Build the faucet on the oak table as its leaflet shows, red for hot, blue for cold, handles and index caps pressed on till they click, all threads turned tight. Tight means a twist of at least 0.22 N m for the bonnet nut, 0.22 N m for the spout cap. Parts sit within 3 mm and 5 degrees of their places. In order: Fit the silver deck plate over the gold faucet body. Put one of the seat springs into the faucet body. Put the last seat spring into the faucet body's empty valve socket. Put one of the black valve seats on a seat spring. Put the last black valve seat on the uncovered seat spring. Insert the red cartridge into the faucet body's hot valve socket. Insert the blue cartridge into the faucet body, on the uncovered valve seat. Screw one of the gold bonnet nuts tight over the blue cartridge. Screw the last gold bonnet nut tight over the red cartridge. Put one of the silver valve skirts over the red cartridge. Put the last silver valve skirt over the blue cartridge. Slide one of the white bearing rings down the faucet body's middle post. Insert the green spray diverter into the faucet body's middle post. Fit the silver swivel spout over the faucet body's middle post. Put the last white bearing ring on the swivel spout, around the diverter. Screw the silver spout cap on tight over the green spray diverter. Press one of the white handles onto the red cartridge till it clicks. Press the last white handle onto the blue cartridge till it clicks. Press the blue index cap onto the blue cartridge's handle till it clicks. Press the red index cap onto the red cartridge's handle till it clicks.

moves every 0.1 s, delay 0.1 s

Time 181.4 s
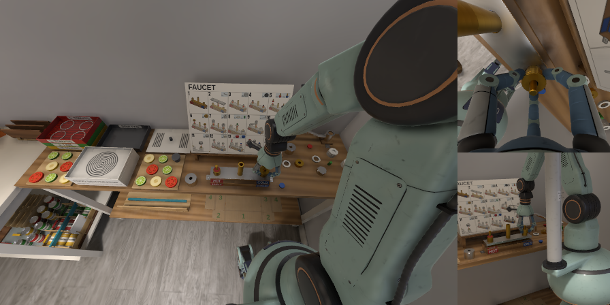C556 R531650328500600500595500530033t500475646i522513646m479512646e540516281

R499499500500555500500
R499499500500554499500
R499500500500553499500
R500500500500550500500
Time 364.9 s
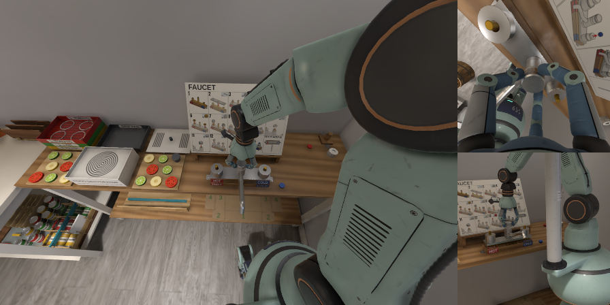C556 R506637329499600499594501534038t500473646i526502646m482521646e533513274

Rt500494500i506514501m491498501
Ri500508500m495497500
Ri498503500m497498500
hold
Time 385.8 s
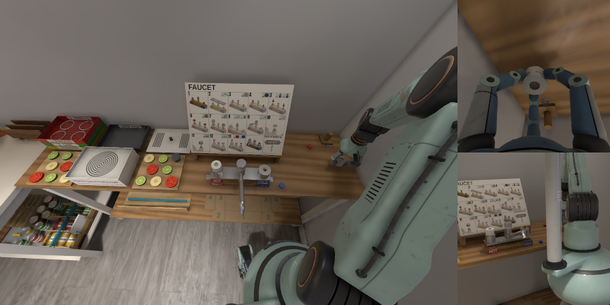C556 R621656345511599499434508575034t500477646i523513646m477513646e579534297

R448485494500498501500
R449486494
R447486494499499500500
R448486494500499500500
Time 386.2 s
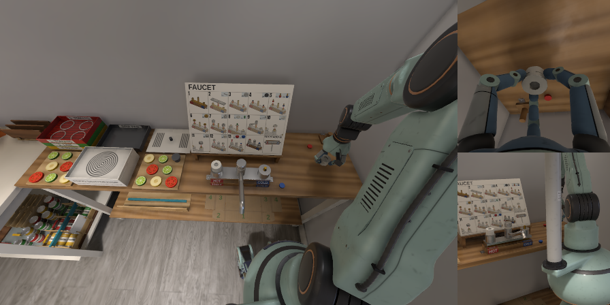C556 R599650342511599500432508573034t500477646i523513646m477513646e566524291

R448486495500498501500
R449486495
R449487495499499501500
R448487494
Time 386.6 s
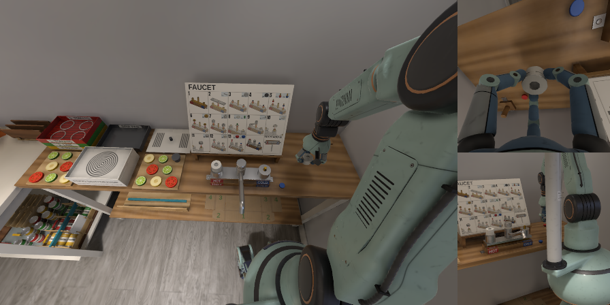C556 R576643339511599500431507572034t500477646i523513646m477513646e555517284

R447488494500499501500
R448489494500498501500
R449490494
R449491494500499500500
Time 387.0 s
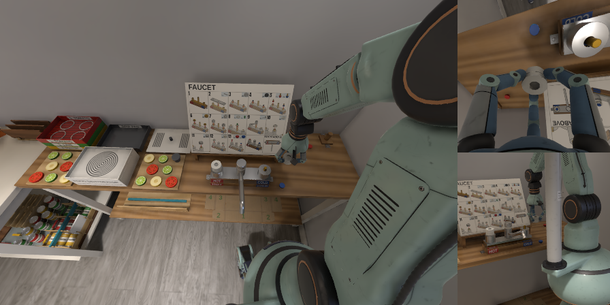C556 R553638336511599500429508570034t500477646i523513646m477513646e546513277

R453493494
R462494496500499501500
R474496497
R485498498
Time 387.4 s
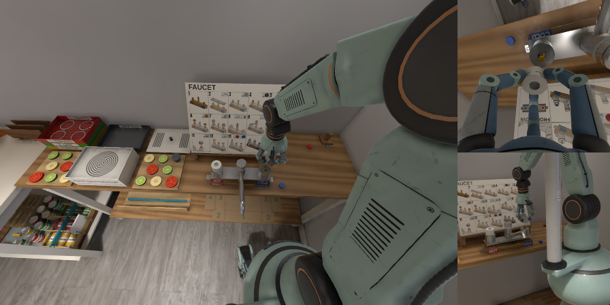C556 R534635334511599501429508570034t500477646i523513646m477513646e540512273

hold
hold
hold
hold
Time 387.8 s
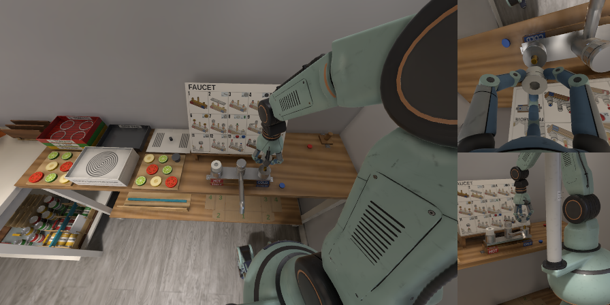C556 R532635333511599501429507570034t500477646i523513646m477513646e539512273

R500501494499499502500
R499502487499499504500t500513495m519491492
R499502486500500504500
R500502489500500503500
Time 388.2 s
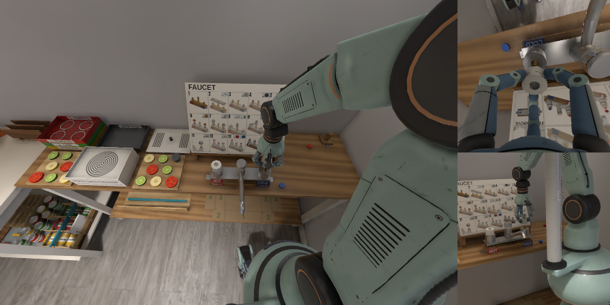C556 R532636330507600500428505569034t500477646i523513646m477513646e540511271

R500504494
R500506498
R500508500
R500508500
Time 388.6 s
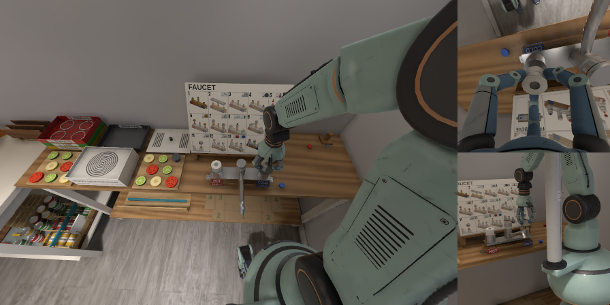C556 R531638327505600500428504569034t500477646i523513646m478514646e541511270

hold
hold
hold
R500500500
R500504500i481491491m518490491
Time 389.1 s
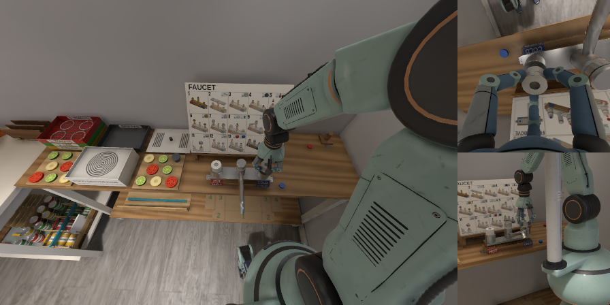C556 R531639327505600500428504569034t500477646i523513646m478514646e540511272

R500509500
R500510500
hold
hold
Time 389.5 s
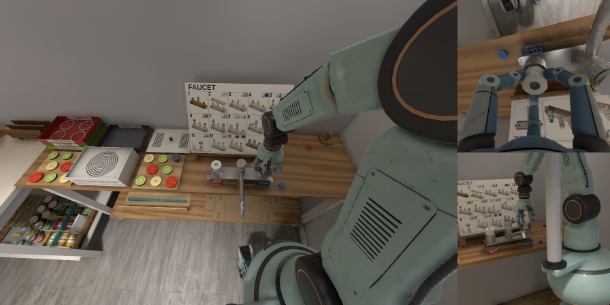C556 R532642327505600500428504569034t500477646i522513646m477513646e540512274

hold
Rt500517492i477488488m524488487
R500501500t500529483i464480474m537480473
R500503500t500536476i457475463m544476462
R500505500t500536476i457475462m544476461
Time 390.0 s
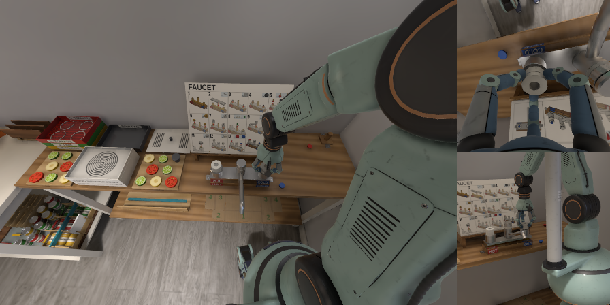C556 R532643327505600500428504569033t500478646i522513645m477513645e540513274

R500509500
R500512500i458476463
R499514500t500536476i458476464m543475464
R499515500
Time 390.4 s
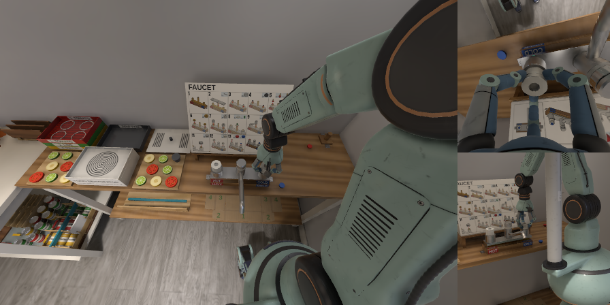C556 R532644328505600500428503569032t500479645i521512644m478513644e539513276

R499516500
hold
hold
R500512500
R500508500
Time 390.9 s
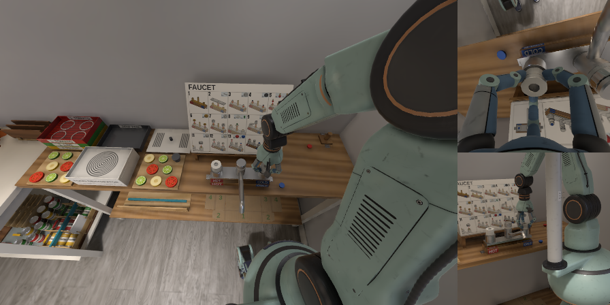C556 R531644328505600501428503569032t500479645i521512644m477512644e539513276

R500505500
R500502500
hold
hold
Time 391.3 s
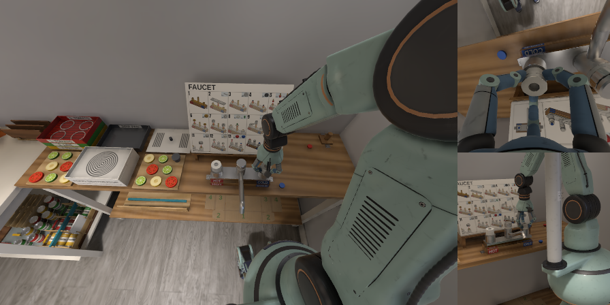C556 R532643327505600500428504569032t500479645i521512644m477513645e540513275

Rt500529483i466480476m536480475
Rt500510496i487492495m514492495
Rt500499500i501500500m500500501
Rt500497500i502501500m498501500
R500503500t500496500i503502500m497502500
Rt500489500i508505501m493505500
Rt500489501i509506502m492506501
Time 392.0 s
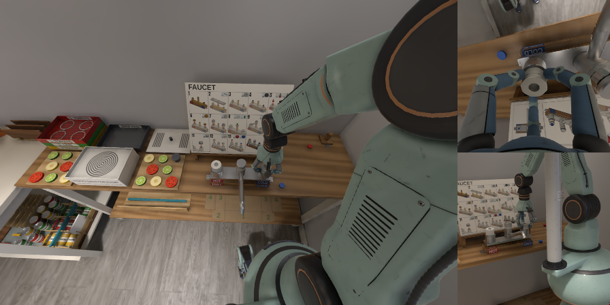C556 R532644327505600500428504569039t500475645i524513645m474514645e540513275

Ri506504501m496503501
Rt500497501i502501501
R500498500
R500496500
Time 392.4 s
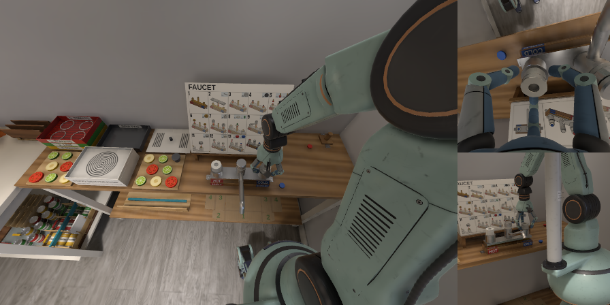C556 R532644327505600500428504569056t500464646i531518646m468518646e539513275

R500490500
R501485498500499500500
R507483493500497501500
R514486489500496502500
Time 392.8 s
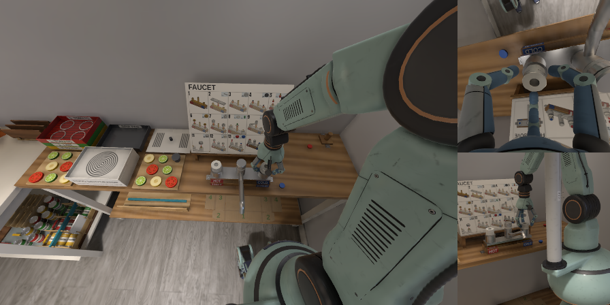C556 R532640327505600500427504569056t500464647i531518647m469518646e540511272

R524497485499495502500
R531511483499493502500
R532526487500493502500
R529537492500493501500
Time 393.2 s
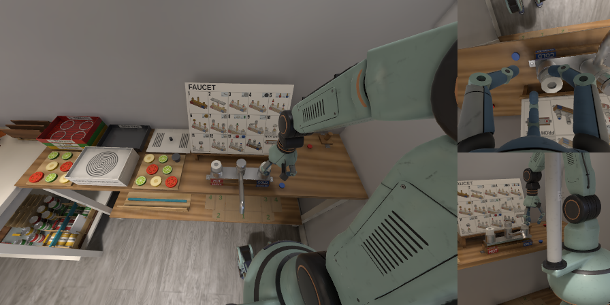C556 R541639321502600500422502562056t500464647i531518647m469518646e544509266

R523540497500494501500
R517539499500495501500
R511529500500496500500
R507518500
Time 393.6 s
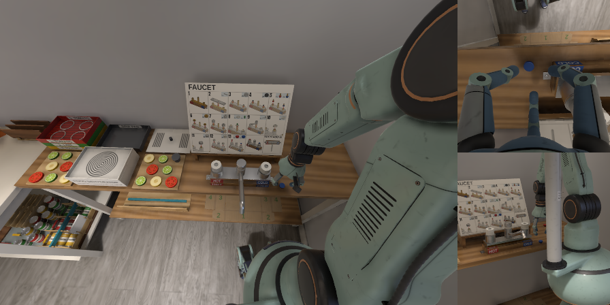C556 R552655319499600500416500555056t500464647i531518647m469518646e548515281

R503509500
hold
hold
hold
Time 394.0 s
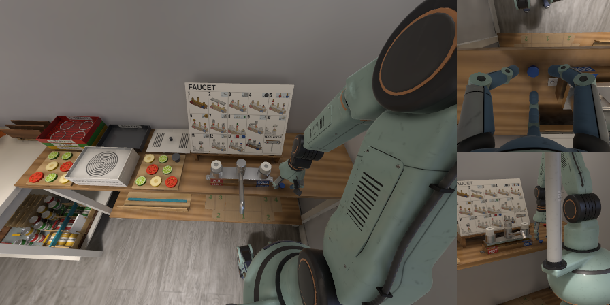C556 R554660319500600500415500553056t500464647i531518647m469518646e549518286

Rt500505500i496498500m504498500
hold
Rt500505500i496498500m504498500
Rt500505500i496498500m504497500
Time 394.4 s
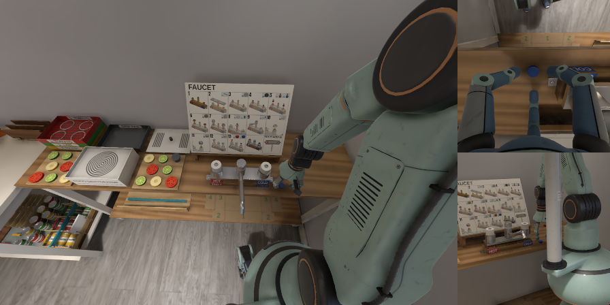C556 R554660319500600500415500553049t500468647i528516647m472517646e549518286

Rt500505500i496498500m504497500
Ri496498500m504498500
Rt500505498i493496498m506496498
Rt500501500i499499500m501500500
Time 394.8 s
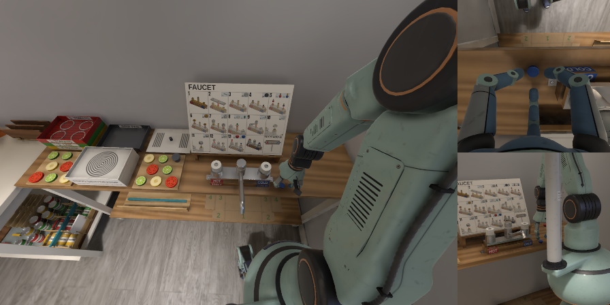C556 R554660319500600500415500553038t500473646i524514647m476514646e549518286

R500502500t500499500
R501507500500499500500t500498501m499501501
R501512499
R501515499
